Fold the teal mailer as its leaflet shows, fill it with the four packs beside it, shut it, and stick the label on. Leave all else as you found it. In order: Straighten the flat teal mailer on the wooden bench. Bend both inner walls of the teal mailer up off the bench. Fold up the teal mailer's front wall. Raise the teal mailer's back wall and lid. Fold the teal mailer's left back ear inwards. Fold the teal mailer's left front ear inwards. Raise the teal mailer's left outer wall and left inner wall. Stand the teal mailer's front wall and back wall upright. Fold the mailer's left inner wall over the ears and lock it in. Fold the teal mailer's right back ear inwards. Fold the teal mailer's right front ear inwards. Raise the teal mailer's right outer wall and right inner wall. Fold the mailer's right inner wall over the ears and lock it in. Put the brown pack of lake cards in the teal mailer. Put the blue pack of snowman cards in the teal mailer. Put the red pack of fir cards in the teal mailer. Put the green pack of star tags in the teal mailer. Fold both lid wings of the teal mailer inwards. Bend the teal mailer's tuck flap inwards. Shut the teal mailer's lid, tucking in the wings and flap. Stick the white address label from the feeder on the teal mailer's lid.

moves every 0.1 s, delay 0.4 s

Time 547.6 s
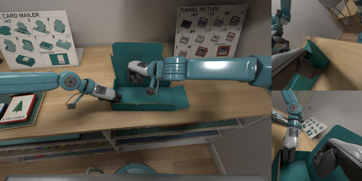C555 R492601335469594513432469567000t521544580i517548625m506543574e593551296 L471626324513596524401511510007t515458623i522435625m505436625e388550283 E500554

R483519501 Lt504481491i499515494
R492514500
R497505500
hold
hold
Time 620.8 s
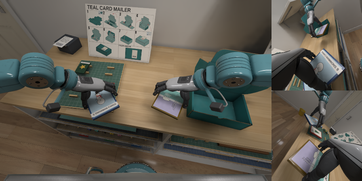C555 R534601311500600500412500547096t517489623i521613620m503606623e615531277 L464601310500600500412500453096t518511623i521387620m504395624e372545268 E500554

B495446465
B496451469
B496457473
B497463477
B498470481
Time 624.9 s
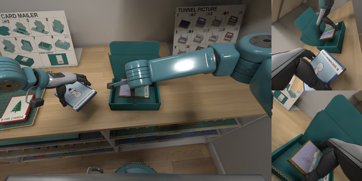C555 R497609331498600500500500600096t517489623i521613620m503606623e570546304 L437603318500600500442500418096t518511623i521387620m504395624e368543253 E500554

hold
hold
R501507500
R501514500
R501517500500500501500
R501516500
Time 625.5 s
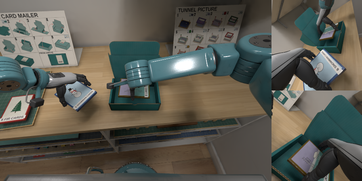C555 R497609332498600500500500600096t517489623i521613620m503606623e570546304 L437603318500600500442500418096t518511623i521387620m504395624e368543253 E500554

R501519500
R500522500
R500526500e495512498
R500527500e495512497
R500522500e496511497
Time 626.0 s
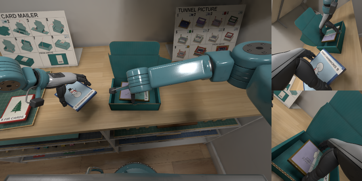C555 R497617332497600500500500600096t517489623i521613620m503606623e570550304 L437603318500600500442500418096t518511623i521387620m504395624e368543253 E500554

R500515499
R500508499
R500502500
hold
hold
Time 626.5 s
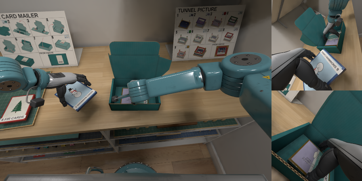C555 R497629332497600500500500600096t517489623i521613620m503606623e568557302 L437603318500600500442500418096t518511623i521387620m504395624e368543253 E500554

Rt499500500m500507499
Rt500501500m500509498
Rt500501500
Rt501500500m500505499
Rt500499500m500500501
Rm500497502
Rm500494502
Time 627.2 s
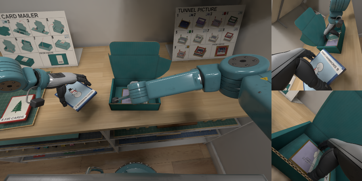C555 R497630332497600500500500600096t517489623i521613620m503609623e568558302 L437603318500600500442500418096t518511623i521387620m504395624e368543253 E500554

Rm500496501
Rm500499500
Rm500501499
hold
hold
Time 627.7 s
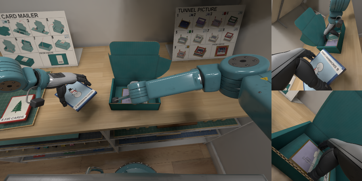C555 R497631332497600500500500600096t517489623i521613620m503613623e568558302 L437603318500600500442500418096t518511623i521387620m504395624e368543253 E500554

R500481500
R500462500
R500452497m500500501e506472506
R502454493500499499500e507471505
R515460484500496499500m501500501e521474500
R530469477500492499500m501500501e539479494 L504499500500498500500
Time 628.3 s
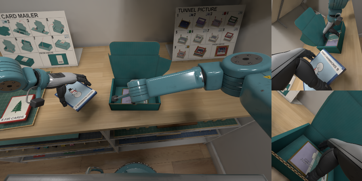C555 R497625332497600500500500600096t517489623i521613620m503611623e568557302 L437603318500600500442500418096t518511623i521387620m504395624e368543253 E500554

R548482480500487500500e559483484 L521499502500494501500
R562493488500484499500e573487472 L539499504500489501500
R569498493499482499500e578489459 L548499507501486501500
R569499493499482499500e575489448 L550499506501486501500
R567499492500482499500e567490439 L549499506500486500500
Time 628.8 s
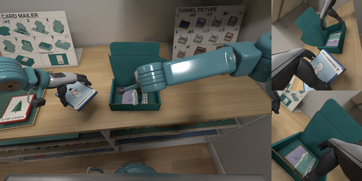C555 R506605325498600501491499600096t517489623i521613620m504611624e578543303 L439603318500600500444500417096t518511623i521387620m504395624e368543253 E500554

R567498492500482499500e558491432 L549499506500486500500
R569498493500482499500e547494429 L549499506501486501500e551511546
R564499494500483499500e534497435 L549499505501486501500e555509541
R540499497500489500500 L549499506501486501500e558508535
R515500499 L548500506500486501500e560508528
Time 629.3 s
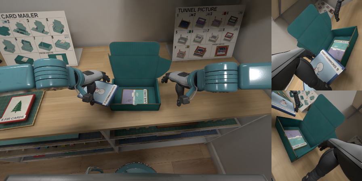C555 R537603321499600500463500593096t517489623i521613620m504611624e616537280 L461602321499600500463499407096t518511623i521387620m504395624e382550277 E500554

L545503508500486500500e558508521
L541506511500488500500e552508514
L527515515501493500500e533508506
L511521519
L501516514500500500500
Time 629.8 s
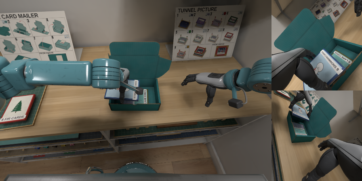C555 R562603318499600500442499582096t517489623i521613620m504611624e631535254 L489602325497600500491499400096t518511623i521387620m504395624e412556297 E500554

R499500500 L499506505
hold
hold
hold
hold
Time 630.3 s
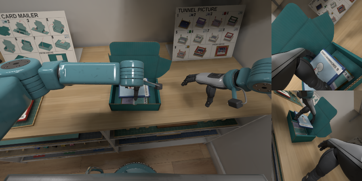C555 R562603318500600500443500582096t517489623i521613620m504611624e631535255 L499609332497600500501500400096t518511623i521387620m504395624e427559300 E500554

hold
L499499500
hold
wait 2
L500508500500500498500
L500516499500500497500
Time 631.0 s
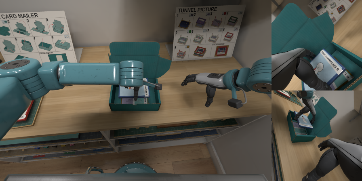C555 R562603318500600500443500582096t517489623i521613620m504611624e631535255 L498609332497600500501500400096t518511623i521387620m504395624e427560300 E500554

L499519499
L499519500
L500525500
L500529500
L500527499e502511496
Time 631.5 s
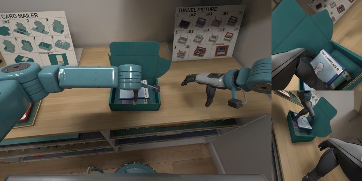C555 R562603318500600500443500582096t517489623i521613620m504611624e631535255 L498614332499600500501500400096t518511623i521387620m504395624e426562299 E500554

L500520499e501507497
L500510500e501503498
hold
hold
R500500500
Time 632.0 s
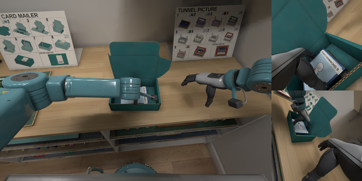C555 R562603318500600500443500582096t517489623i521613620m504611624e631535255 L498627332499600500500500400096t518511623i521387620m504395624e426568297 E500554

Lt500499500m500495500
Lt500499500m500493499
Lt500501500m500491498
Lt500501500m500492498
Lm500497499
Lm500501500
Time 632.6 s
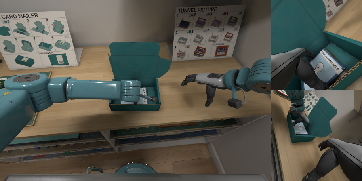C555 R562603318500600500443500582096t517489623i521613620m504611624e631535255 L498629332499600500500500400096t518511623i521387620m504392624e426569297 E500554

Lm500505501
Lm500507502
Lm500505501
Lm500501500
hold
Lt500499500m500497499
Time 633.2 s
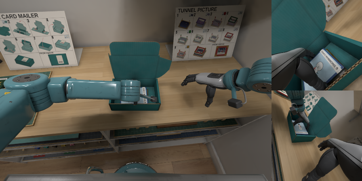C555 R562603318500600500443500582096t517489623i521613620m504611624e631535255 L498628332499600500500500400096t518512623i521387620m504388623e426569297 E500554

Lm500498500
Lm500500501
hold
Lm500500501
hold
hold
Lm500499500
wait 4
L500485500
L500470500
L500463500
L500463497e498482507
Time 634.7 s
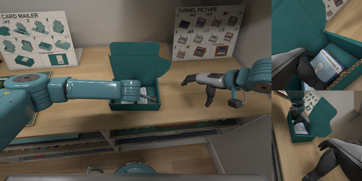C555 R562603318500600500443500582096t517489623i521613620m504611624e631535255 L498628332499600500500500400096t518511623i521387620m504389624e426569297 E500554

L501462487500500500500e498482507
L499464476500502500500e495485505
L487476476500512500500e476488498
L475490483500523500500e455489490
L468497487499528500500e444489482
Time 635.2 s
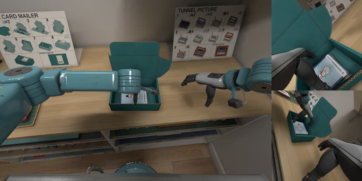C555 R562603318500600500443500582096t517489623i521613620m504611624e631535255 L498614331500600500501500400096t518511623i521387620m504389624e425563299 E500554

R497500499500499499500 L467498487499529500500e444488477
R483499495500492500500 L469497487500530500500e446486473
R466499491500483500500 L469498487500530500500e450485470
R457498489500479500500 L468497487500529500500e455483467
R456498489500479500500 L467498487499529500500
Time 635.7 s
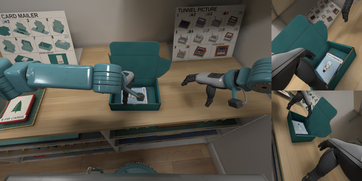C555 R562603318500600500443500582096t517489623i521613620m504611624e631535255 L490604321500600500473500404096t518511623i521387620m504388624e409556296 E500554

R457498488500479500500 L468497487499530500500
R460498489500480500500 L471498488499528500500
R475498494500487500500 L482498493500517500500
R491500498 L493499498500506500500
hold
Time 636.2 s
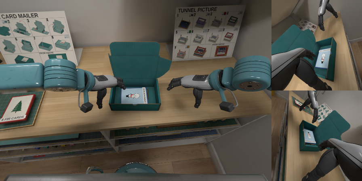C555 R546602314500600500422500563096t517489623i521613620m504611624e626533266 L473602314500600500427500431096t518511623i521387620m504388624e384548280 E500554

R501500500
hold
B499504500
B497510499
B495517497
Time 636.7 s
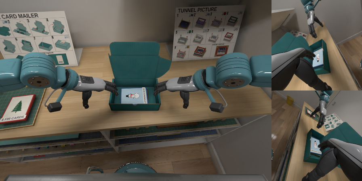C555 R534602311500600500412500547096t517489623i521613620m504611624e620532275 L465601311500600500412500453096t518511623i521387620m504388624e377544272 E500554

B493524496
B491530495
B490536494
B488542494
B487547493
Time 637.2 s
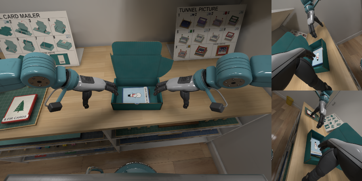C555 R535602311500600500412500547096t517489623i521613620m504611624e620532275 L465602311500600500412500453096t518511623i521387620m504388624e377544272 E500554

B485552492
L500500500 B484556491
B483560491
B482563490
B482565490
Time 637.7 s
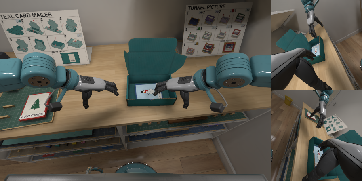C555 R535602311500600500412500547096t517489623i521613620m504611624e620532275 L465602311500600500412500453096t518511623i521387620m504388624e377544272 E500554

B481567490
B481568490
B481568489
B481567489
B481566490
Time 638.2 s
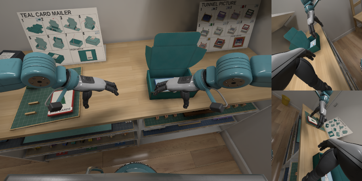C555 R535602311500600500412500547096t517489623i521613620m504611624e621532275 L465602311500600500412500453096t518511623i521387620m504388624e377544272 E500554

B482565490
B483562490
B483559491
B484555492
B486550492
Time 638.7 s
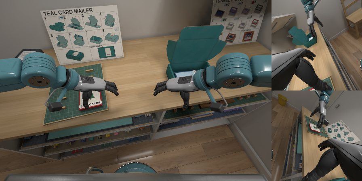C555 R535602311500600500412500547096t517489623i521613620m504611624e621532275 L465602311500600500412500453096t518511623i521387620m504388624e377544272 E500554

B487545493
B488540494
B490535495
B492529496
B494522496
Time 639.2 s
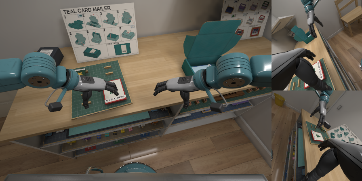C555 R535602311500600500412500547096t517489623i521613620m504611624e621532275 L465602311500600500412500453096t518511623i521387620m504388624e378544272 E500554

B496515497
B498508499
hold
hold
hold
